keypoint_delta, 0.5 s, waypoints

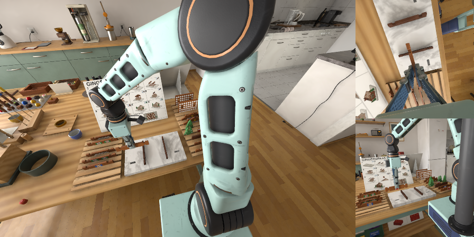R -219 488 304, -1 100 0, 27 0 -96, 7. Base. Camera 1387, 0 72 70, 100 0 0

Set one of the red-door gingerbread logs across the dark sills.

R580516554505501494501501507 B500499500
